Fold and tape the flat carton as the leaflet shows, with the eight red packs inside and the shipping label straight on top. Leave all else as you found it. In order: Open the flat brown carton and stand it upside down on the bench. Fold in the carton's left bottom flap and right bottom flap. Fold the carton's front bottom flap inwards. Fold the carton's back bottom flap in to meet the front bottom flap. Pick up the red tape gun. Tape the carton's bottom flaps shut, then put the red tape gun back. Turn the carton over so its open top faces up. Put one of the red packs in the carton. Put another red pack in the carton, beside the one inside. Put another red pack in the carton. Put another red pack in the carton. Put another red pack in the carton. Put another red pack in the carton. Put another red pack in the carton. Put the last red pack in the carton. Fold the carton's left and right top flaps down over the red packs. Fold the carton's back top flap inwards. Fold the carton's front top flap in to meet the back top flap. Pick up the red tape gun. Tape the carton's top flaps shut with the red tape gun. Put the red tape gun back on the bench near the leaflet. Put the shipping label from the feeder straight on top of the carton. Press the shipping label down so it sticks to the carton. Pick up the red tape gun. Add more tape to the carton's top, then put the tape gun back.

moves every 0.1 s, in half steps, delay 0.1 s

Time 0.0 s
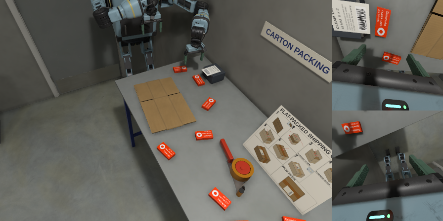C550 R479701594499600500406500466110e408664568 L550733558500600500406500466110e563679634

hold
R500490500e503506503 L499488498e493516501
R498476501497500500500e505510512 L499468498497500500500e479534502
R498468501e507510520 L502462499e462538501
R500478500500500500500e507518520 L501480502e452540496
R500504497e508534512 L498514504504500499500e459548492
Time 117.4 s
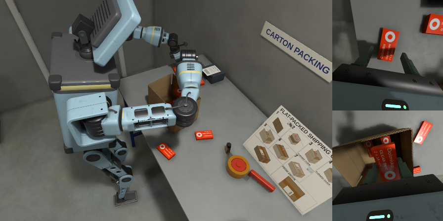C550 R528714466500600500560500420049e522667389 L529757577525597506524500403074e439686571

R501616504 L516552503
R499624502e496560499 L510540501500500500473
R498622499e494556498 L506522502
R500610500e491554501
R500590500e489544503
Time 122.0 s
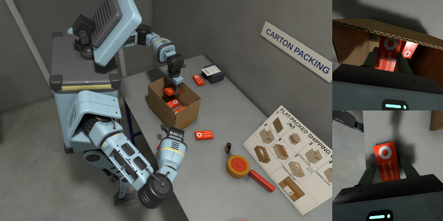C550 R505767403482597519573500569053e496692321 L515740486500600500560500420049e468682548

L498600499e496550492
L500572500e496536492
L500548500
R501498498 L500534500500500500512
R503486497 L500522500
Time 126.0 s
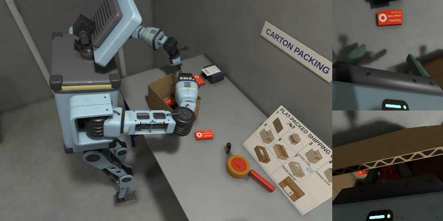C550 R528749467500600500560500420049e521683390 L535741543540591507511502401110e440683572

R500536500500500500512 L607558514501464484500
R500520500 L577542509500472487500
R498504499 L548528506500482492500
R498482499 L524512505
R500462500 L506504502501498498500
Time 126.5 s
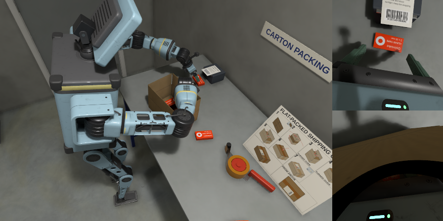C550 R528755467500600500560500420061e520687391 L556753545546587518536500407110e457692557

R500430500
R500400500e511446493
R500376500e508432494
R501370498500502500513e506432495
R510370488500506500500e503432490
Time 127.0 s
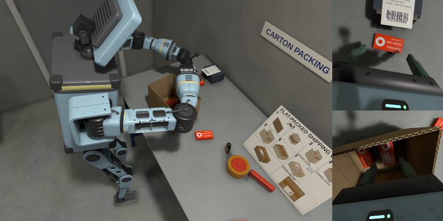C550 R528730467500600500559500420061e522676389 L556753545547587518536500407110e457692557

R521388473499510502500e502442480 L500502500
R549426442499522502500e505464451
R575472412500534500500e503488428
R588504397499538502500e502504419
R588512397500540500500e498506424
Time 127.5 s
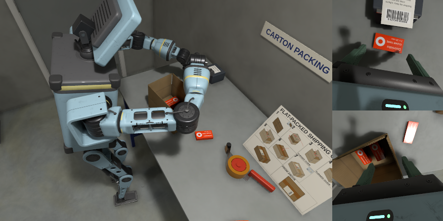C550 R543710449500600500539500408074e523664375 L556752545547587518536500407110e457692557

R576546408500536500500e497524436
R568574423500530500500e494536450
R549602444498522499500e493546469
R532620464498514499500e495554482
R519624479500508500500e496556492
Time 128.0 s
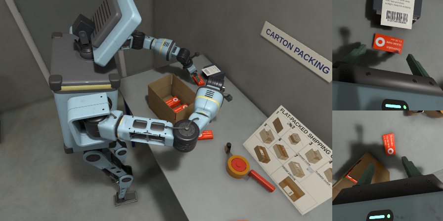C550 R559732431500600500515500401074e522674363 L556752545547587518536500407110e457692556

R512614487500506500500
R508576494
R503550497
R501524498501500498500
hold
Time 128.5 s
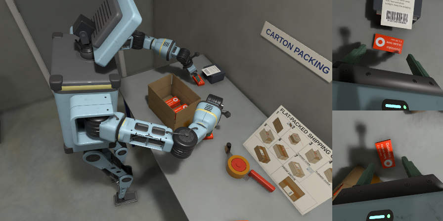C550 R561751429499600500512500401074e521683364 L556752546547587518536500407110e457692557

hold
hold
R499518504 L510516501
R498540506 L522532505
R498558506 L529546507
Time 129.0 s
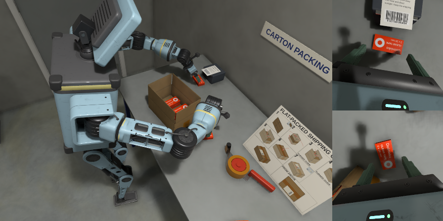C550 R560755429500600500512500401074e520686365 L558756546546587518536500407110e459694554

R499564504 L533550508
R499556504 L527546506
R500544500500500500474 L519536506500500500485
R500522500 L511518505
hold
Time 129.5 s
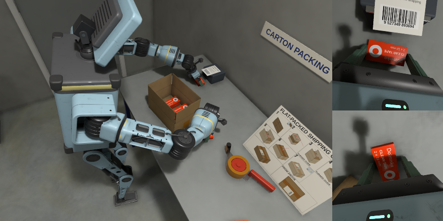C550 R560768430500600500512500401064e519692367 L565766548546587518536500407098e464698546

hold
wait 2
R502498501 L498502499
R502486501e503486499 L490488497e491488516
R500464500 L479468494e482480532
R499430502 L461436490500504500500e464468556
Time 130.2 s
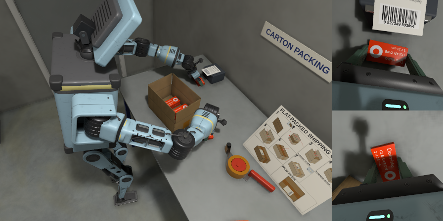C550 R561766430500600500512500401049e520689367 L563764547546587518536500407096e463696549

R495406503 L440418484499508502500e450462568
R494384506500498500500 L414414482500518508500e434456578
R490374512500496500500 L393418482500530513500e422454576
R486372517500494500500 L379430486502540515500e413456572
R483370522500492500500 L374430486501542517500e412456563
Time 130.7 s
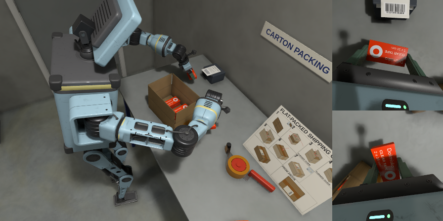C550 R559741431500600500514500401049e521679364 L545746543544589512523502403096e449687564

R469382534499488502500 L371434485500544519500e413458553
R454394553499484502500 L371432485500544519500e411460544
R437418575500480500500 L370430487499544518500e412460536
R424450590500476500500 L370432487499544518500e414462528
R417480598499474502500 L376438489500542519500e421468520
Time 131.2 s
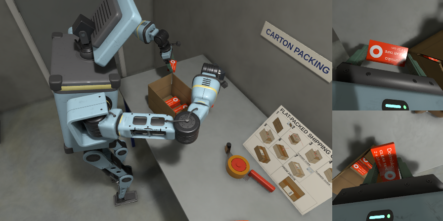C550 R547710446500600500528500404049e523664374 L508726540531595497480503402096e421675579

R414490601500474500500 L386440490501540517500e429470514
R414498601500474500500 L415454491500530513500
R414502601500474500500 L444472493500520508500
R420498597500476500500 L473484498499510504500
R430502585500478500500e477494581
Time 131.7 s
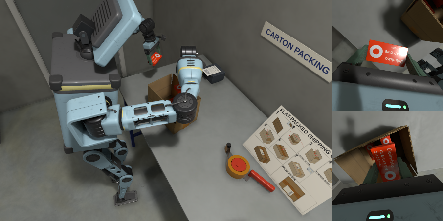C550 R526708470500600500549500413049e521663393 L486714537520598491455501411096e409670581

R447502563502482501500e480494559 L498500499499502502500
R467500540502490501500
R484500518
R494502505500498500500
hold
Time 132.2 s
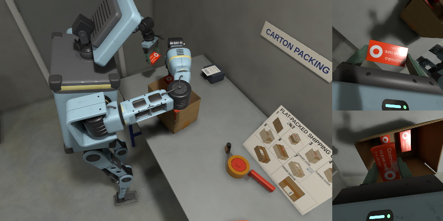C550 R513708485500600500560500420049e517662408 L485713537518598490453500412096e408670581

hold
R503512503
R504530508500502500500
R503560509
R505584510500502500500
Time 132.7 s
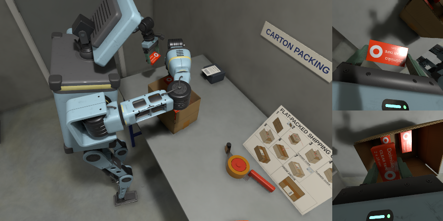C550 R514711486500600500560500420049e517664409 L485713537518598490453500412096e408670581

R505606506
R501614503e498556499
R500612500e496554501
R500602500e493550502
R500580500
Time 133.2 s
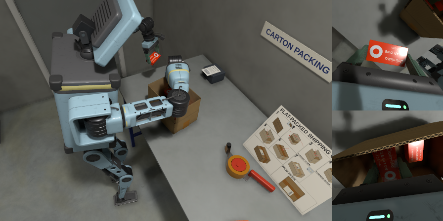C550 R515741487500600500559500419049e516681410 L485713537518598490453500412096e408670581

R500560500 L500500500
R500542500
R498532499
R501518498
hold
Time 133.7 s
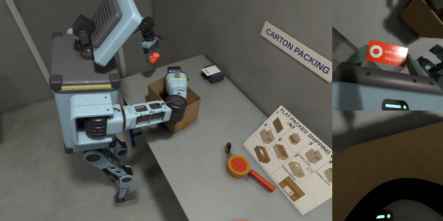C550 R514754487500600500559500419049e514686411 L485713537518598490453500412096e408670581

hold
hold
R500500500500500500512
hold
hold
hold
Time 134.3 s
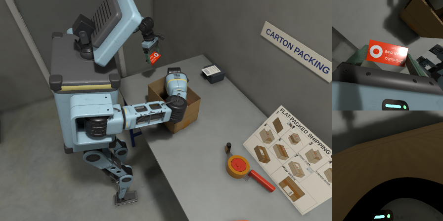C550 R515755487500600500559500419061e514687410 L485713537518598490453500412096e408670581

R499490502
R499474502
R500444500
R501410498e513450493
R500384500e512434495 L504498493
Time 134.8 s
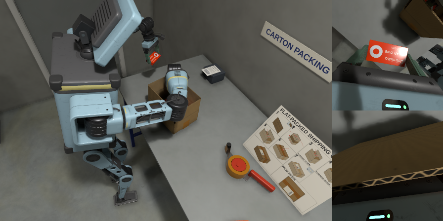C550 R515747487500600500559500419061e515684410 L485713537518598490453500412096e408670581

R500370500e507430498 L510498480502502501500
R505368491500502500513e507430492 L522496456503506503500
R516376476e508432480 L536492430505512506500
R535408446499504496500 L550490407505516506500
R561452412499508491500 L558488394505518506500
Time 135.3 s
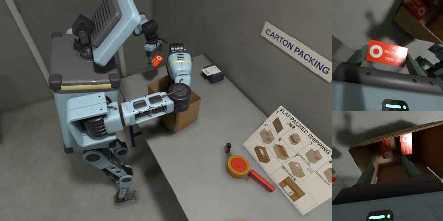C550 R518711482502600500558499418074e519663404 L492712523515599491446501416096e426670578

R573486391499510491500 L559490389506518506500
R578494384499508489500 L560488387506518506500e631486429
R578494384499508489500 L560486387505518506500e621482420
R578496384497510489500e503492394 L558486388505520506500e612482409
R578498384497510489500e496494398 L558488386506520508500e602484400
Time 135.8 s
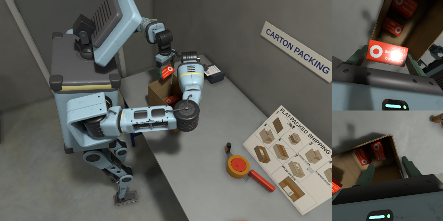C550 R539709451512599498550493414074e523662375 L508709493507600495432501427096e460667558

R577492386500510487500e488494402 L558486388506518506500e590482392
R577496386499510489500e485500407 L556490392505518506500e576486389
R577496386497508489500e480500414 L552490401505518506500e560486393
R577494386497508489500e476502421 L541492421503514503500
R578494384499510489500e475502425 L527494446502508501500
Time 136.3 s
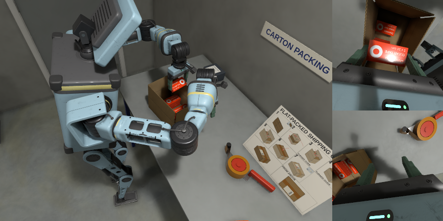C550 R560707420522597496542487410074e518662351 L522706466500600500421500438096e479662530

R575496385499510489500e474504434 L515496473500504500500
R575496385497510489500e474504442 L505500491
R575492385500510487500e472502447 L503496499
R570502381500510487500e472506449 L500500500500500500500
R559516378502510488500
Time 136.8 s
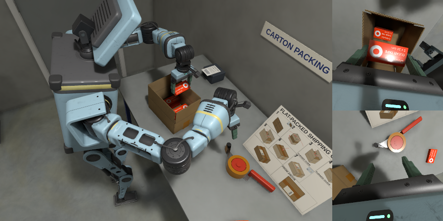C550 R579706392530595494533484407074e513662338 L524705462500600500420500440096e481662526

R547528376504508489500
R528540377505508489500
R508554379507508490500
R494566383509508492500
R486572389509508492500
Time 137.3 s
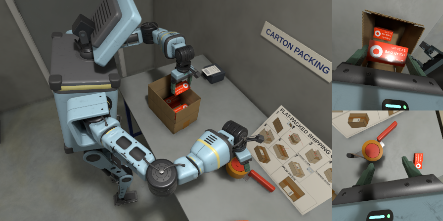C550 R587717359539592496524486404074e501668321 L524705462500600500420500440096e481662526

R481574392509508492500
R479574391511506493500
R480576389511506493500
R480576389511508493500
R482572394511506493500
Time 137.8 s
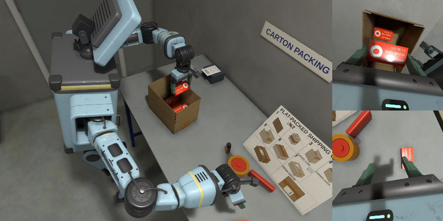C550 R582738329545589502517493402074e485673308 L524705462500600500420500440096e481662526

R483568400509506492500
R485556418506506494500
R490536445506504495500
R495520469
hold
